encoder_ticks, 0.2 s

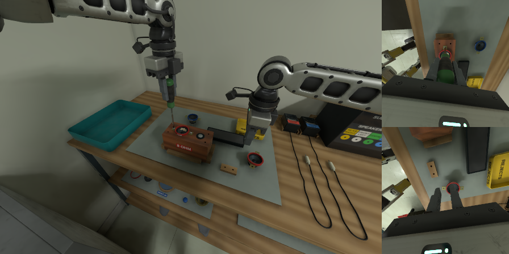R joints 95 47 -89 108 94 -94 -8, 424 -186 995, 0 -1 -100, 94 -35 1, 22. L joints 126 10 -126 65 -47 83 97, 526 77 1100, 1 -1 -100, 82 -57 2, 29. Torso joints 411. Base. Head 0 40. Camera 124 1 1294, 77 1 -64, 1 -100 0
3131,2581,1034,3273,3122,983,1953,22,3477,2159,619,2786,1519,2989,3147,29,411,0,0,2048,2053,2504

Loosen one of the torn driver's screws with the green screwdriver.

3129,2580,1033,3271,3120,984,1951,22,3470,2162,618,2792,1519,2983,3490,0,412,0,0,2048,2053,2504
